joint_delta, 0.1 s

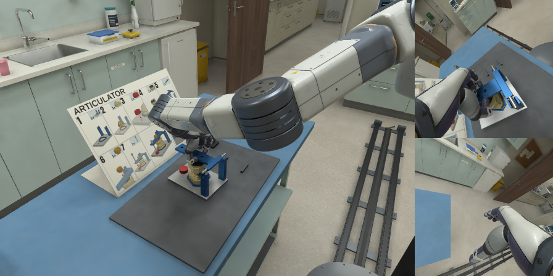R joints 106 15 -74 87 -111 99 -113, 583 2 538, 0 0 -100, 100 0 0, 96, tips 15 -12 123, 21 106 124, 4 106 125, -13 107 122, -28 104 102. L joints -34 70 17 80 115 -67 -89, 341 548 105, -4 -1 -100, -51 86 1, 17, tips 17 -25 107, 17 -69 107, 6 -45 62, -10 -43 56, -22 -42 51. Torso joints 876. Base. Camera -317 792 630, 78 -32 -54, -38 -92 0

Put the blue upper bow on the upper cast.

R500501500501500500500500 L508497489497499502497485t501486495i502512495m500500500r500500500l500500500 B500500500
